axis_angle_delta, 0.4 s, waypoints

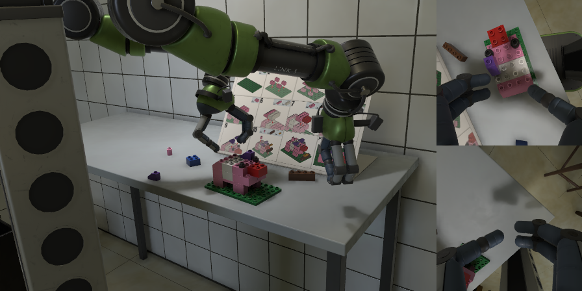R 377 -219 817, 0 0 -100, -44 -90 0, 14, tips 0 -16 129, 12 15 130, -12 15 130. L 301 33 839, 9 -34 -94, -97 18 -16, 50, tips 0 34 132, 12 -33 132, -12 -33 132. Base. Camera -187 -724 1138, 49 81 -31, 85 -53 -6

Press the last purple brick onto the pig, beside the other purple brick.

right position: 0.1 0.0 0.0; rotation: -0.81 -0.37 0.46 0.1; gripper: 1.3; thumb: 0.0 0.1 0.0; index: 0.0 0.0 0.0; middle: 0.0 0.0 0.0
left position: -3.5 4.2 -1.1; rotation: 0.19 -0.17 -0.97 39.0; gripper: 5.1; thumb: 0.0 0.0 0.0; index: 0.0 -0.1 0.0; middle: 0.0 0.0 0.0
base: 0.0 0.0 0.0
